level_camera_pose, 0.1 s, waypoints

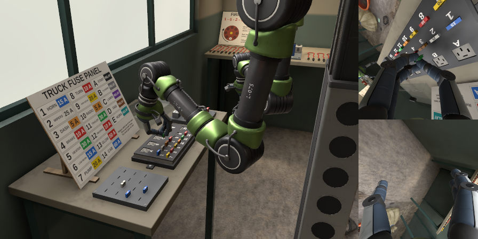R 282 570 1520, -12 78 61, -31 -61 73, 126, tips 0 -75 146, 12 74 147, -12 74 147. L -59 496 997, 34 87 35, -86 44 -25, 0, tips 0 4 143, 12 -7 146, -12 0 143. Base. Camera 572, 0 41 91, 100 0 0
R570643630488578561469439573126t500500500i500500500m500500500 L485624499534587535414544475000t500500500i500500500m500500500 B500500500

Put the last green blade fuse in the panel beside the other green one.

R571643630487579560468439573126 L493627512535587535414544475000t500482490i500520490m500511494
